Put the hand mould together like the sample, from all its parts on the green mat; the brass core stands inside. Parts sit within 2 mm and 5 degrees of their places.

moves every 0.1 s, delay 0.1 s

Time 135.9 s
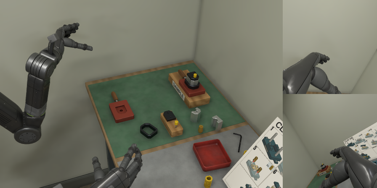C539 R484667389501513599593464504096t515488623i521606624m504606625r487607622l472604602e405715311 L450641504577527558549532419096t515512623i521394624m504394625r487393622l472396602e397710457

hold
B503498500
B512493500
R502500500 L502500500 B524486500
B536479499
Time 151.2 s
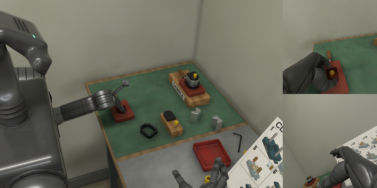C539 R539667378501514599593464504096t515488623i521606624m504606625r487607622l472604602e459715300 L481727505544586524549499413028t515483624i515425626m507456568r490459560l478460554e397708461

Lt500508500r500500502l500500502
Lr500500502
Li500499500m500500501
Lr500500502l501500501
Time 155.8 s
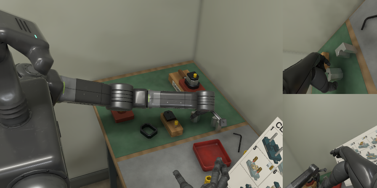C539 R540667378501514599593464504096t515488623i521606624m504606625r487607622l472604602e459715300 L563725493466588532432500427036t515488624i515418625m506457575r490460566l479461560e484677461

hold
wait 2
L499498500
L498498500
hold
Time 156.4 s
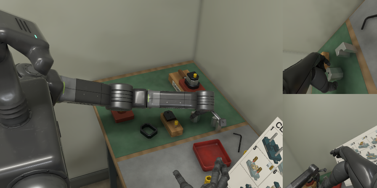C539 R540667378501513599593464504096t515488623i521606624m504606625r487607622l472604602e459715300 L563725493466588532432500427036t515488624i515418625m506457575r490460566l479461560e483677462

hold
hold
Lt500495500i500505500
hold
Li500505500
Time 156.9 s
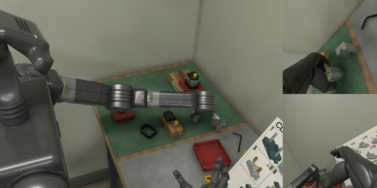C539 R540667378501514599593464504096t515488623i521606624m504606625r487607622l472604602e459715300 L563725493466588532432500427031t515485625i515422625m506457575r490460566l479461560e483677462

Lt500496500i500505500
Lt500496500i500505500
Lt500496500i500505500
Lt500496500i500505500
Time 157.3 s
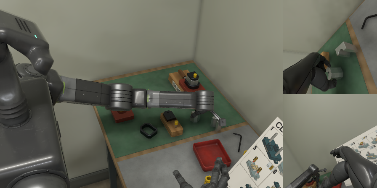C539 R540667378501514599593464504096t515488623i521606624m504606625r487607622l472604602e459715300 L563725493466588532432500427025t515481625i515426625m506457575r490460566l479461560e483677462

Lt500496500i500499500
Lt500499500i500501500
Lt501494499i501508499m500500499r500499498l500500499
Lt501488497i502514497m500500497r500500497l500500497
Lt501485496i502517496r500500497
Lm500500497r500500497l501500497
Lt501484496i502516496m500500497r500500497l501499497
Lt501484497m500500497r500500497
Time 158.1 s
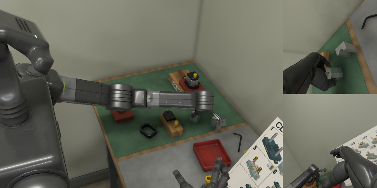C539 R540667378501514599593464504096t515488623i521606624m504606625r487607622l472604602e459715300 L563725493466588532432500427021t515478624i515428625m506457571r490460562l479461556e483677462

Lm500500497r500500497l500500498
Li501516496m500500497r500500497l500500498
L499493500
L498482500500501500500m500500497r500499498l500499498e498495509
L491469501500502500500
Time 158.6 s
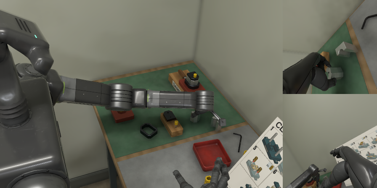C539 R540667378501514599593464504096t515488623i521606624m504606625r487607622l472604602e459715300 L562724493466588532432500427021t516478624i515429625m506456566r491460558l479460553e483677464

L480459501500504500500
L463465501500506500500m500499498r499499499l500499499
L449476502500508500500
L439489503500509501500
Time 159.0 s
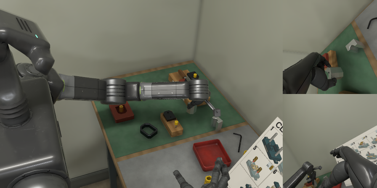C539 R540667378501513599593464504096t515488623i521606624m504606625r487607622l472604602e459715300 L553711494469588534427501432021t516478624i515429625m506456564r490459557l479459551e470681476

L437494504500510501500m500499499r500499499l500499500
L437496504500510501500e438506533
L438496503499510500500e436499531
L437496503499510501500e434493528
